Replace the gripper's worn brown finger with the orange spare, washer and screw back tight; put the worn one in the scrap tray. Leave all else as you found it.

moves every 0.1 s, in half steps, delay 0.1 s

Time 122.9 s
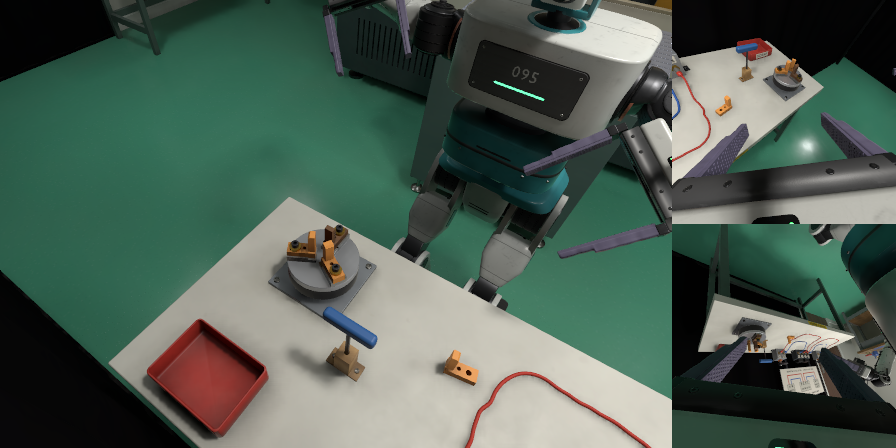C549 R518594438518564425595468496128e522594548 L579607352421561506477462589128e693608340

hold
R500496500 L500496500
R500482500e500482500 L500484500e500482500
R500468500e500466500 L500468500e500466500
R500456500e495460497 L500454500e495460497
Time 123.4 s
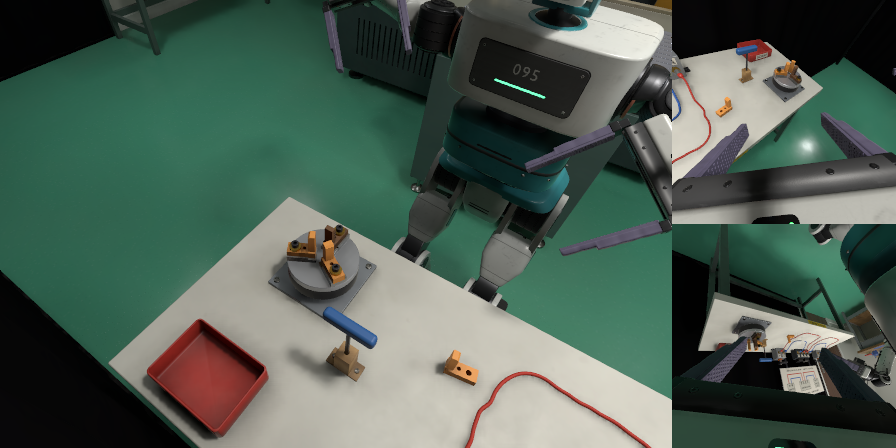C549 R518590438518564425595468496128e521590548 L579603352421561505477462589128e693604340

R500450500e493458495 L500450500e493458495
R500454500e498456498 L500454500e498458498
R500460500e500458500 L500458500e500458500
R500460500e500458500 L500460500e500458500
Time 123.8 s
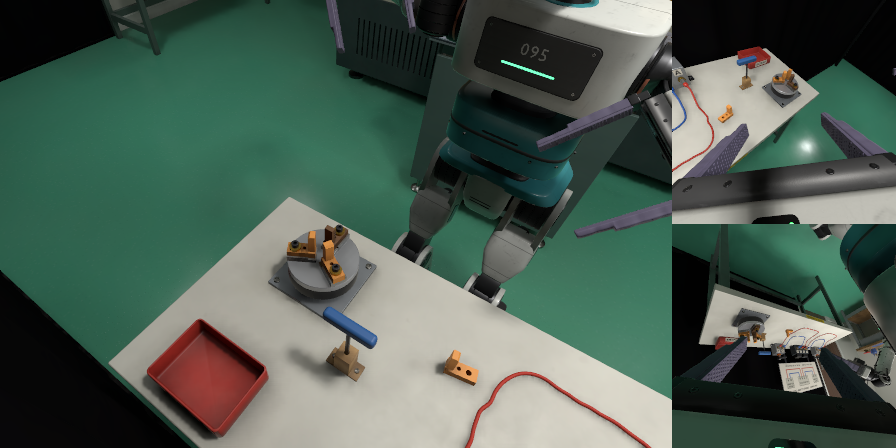C549 R518579438518564425595468496128e520581547 L579592352421561506476462589128e692595339

R500462500e502462502 L500464500e500462500
R500468500e502466502 L500468500e500466502
R500472500e507466505 L500472500e505464505
R500484500e509474504 L500484500e508474507
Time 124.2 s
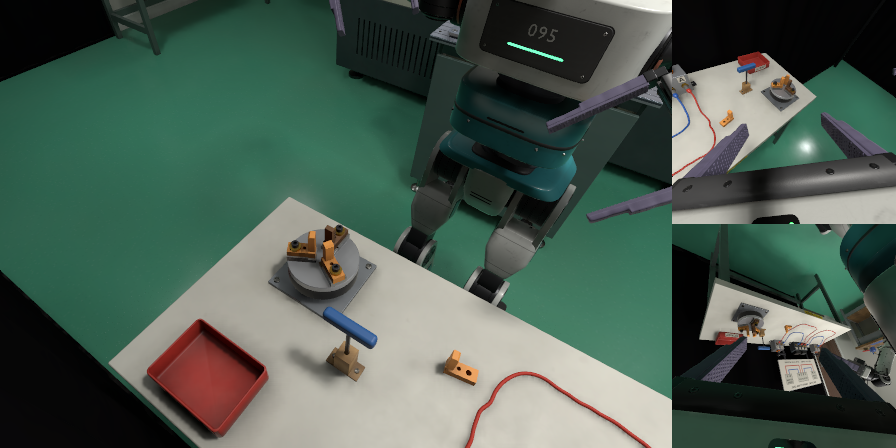C549 R518572438519564425595468496128e520574547 L579585352421561506476462589128e692589339

L500496500e503490503
hold
hold
hold
hold
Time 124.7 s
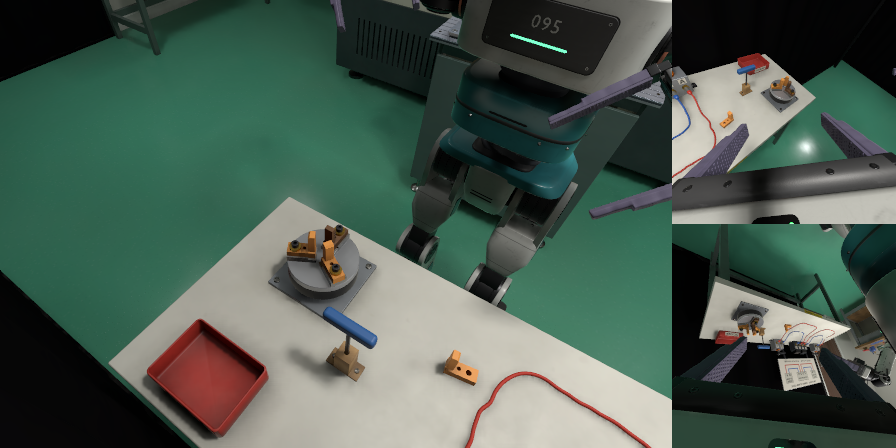C549 R518571438518564425595468496128e522571548 L579584352421561506476462589128e694586340

B504500499
B514500495
B528500490
B541499486
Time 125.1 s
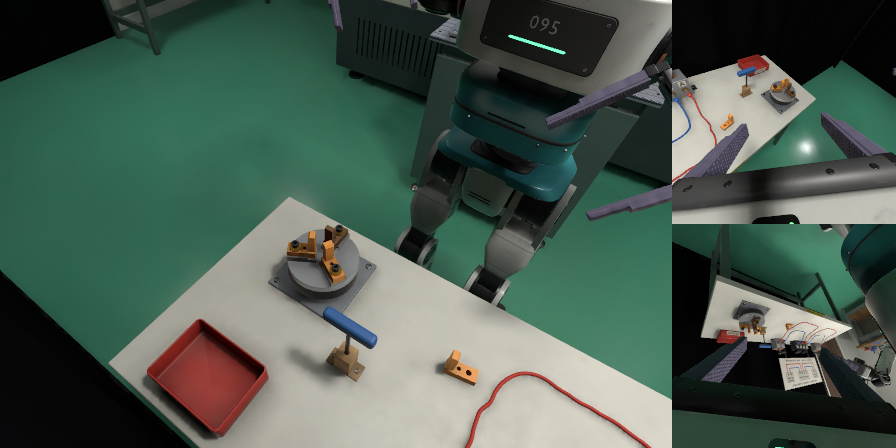C549 R516571436517564425595468495128e521571547 L576584349421561506477462590128e691586338

B551499483
B557499481
B559499480
R500500500 L498500500 B557499480
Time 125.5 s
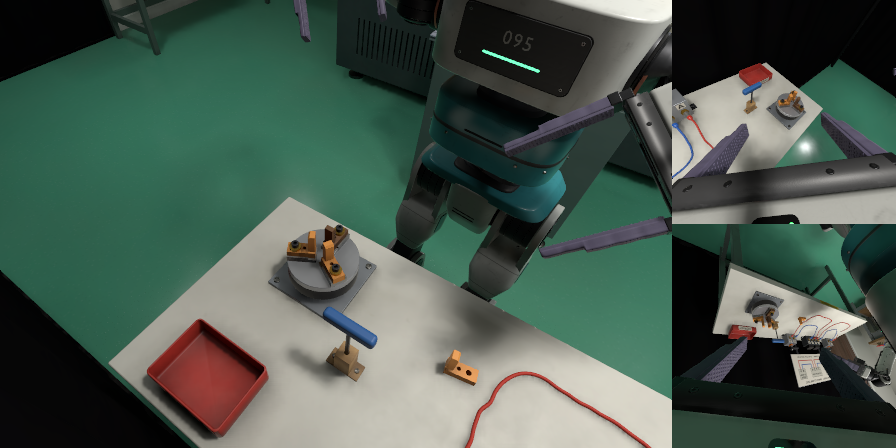C549 R498571421513564424594468489128e509571531 L552584331422561511483462591128e665586311

B552499482
L502498502 B543499485
B532500489
B519500493
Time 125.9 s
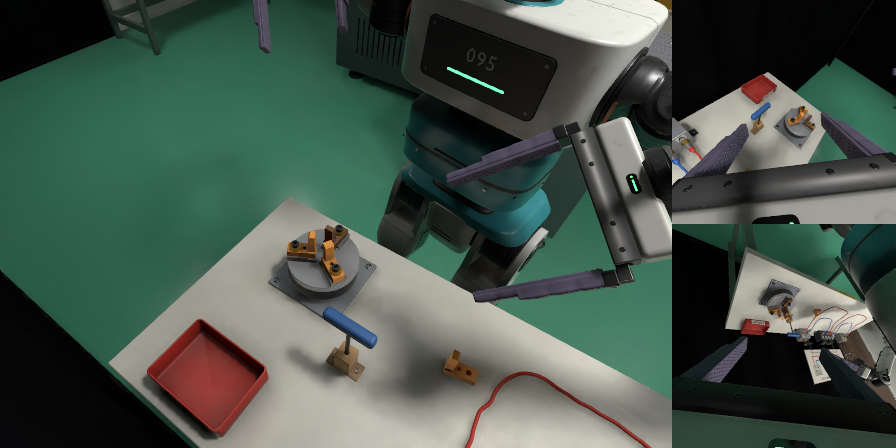C549 R483571412510564424593468485128e500571521 L533584319423562515487462592128e645586294

hold
hold
R493502497503498503460 L504506499496506501460 B500500500
R477510487506494507460 L504516491492514500460
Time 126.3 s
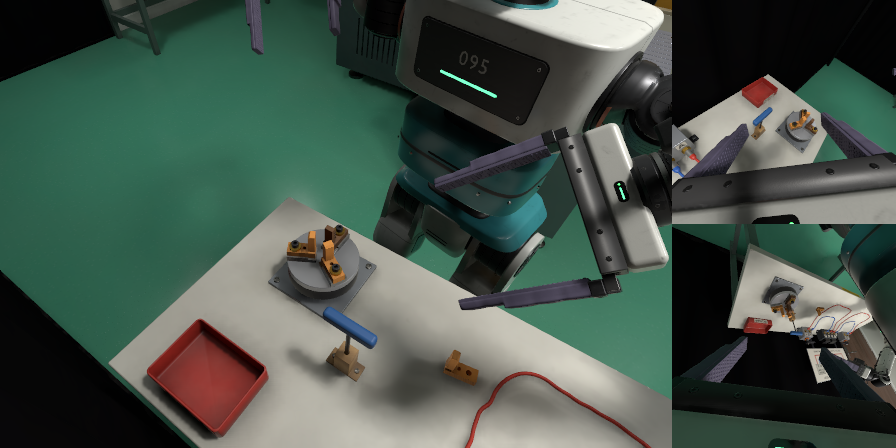C549 R482571412509564424594468484128e499571520 L532584318423561516489462592128e644586292

R451520472509488514460 L504532479483526497460
R435526465514484519460 L507542474475538499460
R425532455518478525460 L512552469472548502460
R420538441522474528460 L513560465470554504473
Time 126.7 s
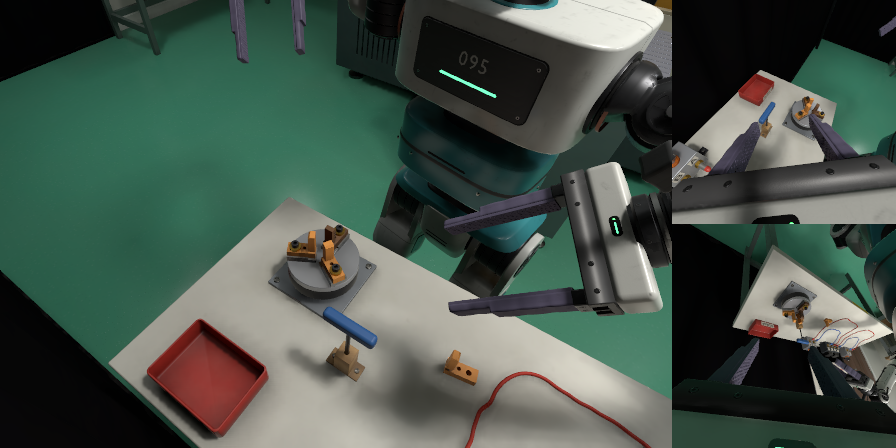C549 R468577403509573432598483495066e481566511 L534594313429565526516479596065e644591294

R432540429524472528478 L513562465469558507500
R450540419525470530500 L512558469469558509500
R473540410525466530500e408502366 L511552473473552510500
R494542403524464526500 L510542478480544510500
